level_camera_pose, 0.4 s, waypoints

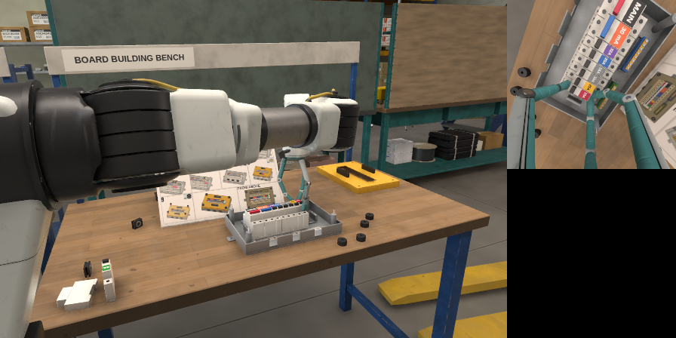R 120 426 987, 0 100 -4, -35 3 93, 28, tips 0 -52 201, 5 0 198, -5 0 198. Base. Camera 497, -1 30 95, 100 3 0
R530606497500600496465503593028t500500500i500500500m500500500 B500500500

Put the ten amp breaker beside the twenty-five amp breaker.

R530611496501600496464504593012t500533496i497503500m503503500
